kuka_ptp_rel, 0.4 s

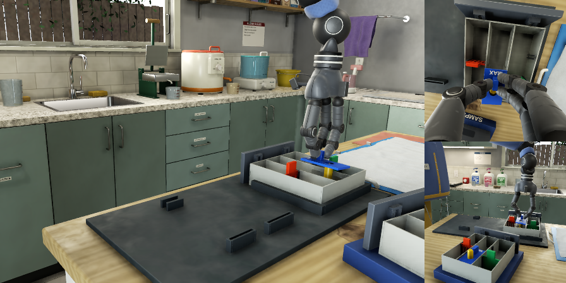R joints 110 8 -123 68 -72 30 125, 932 -25 118, -3 -2 -100, 91 40 -4, 5, tips 0 -15 176, 15 14 177, -15 13 178. Torso joints 704. Camera 415 -683 333, 35 90 -25, 93 -36 2

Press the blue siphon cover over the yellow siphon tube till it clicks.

PTP_REL {A1 -0.66, A2 0.11, A3 0.11, A4 0.14, A5 0.33, A6 -0.68, A7 0.22}
GRIP(0.0)
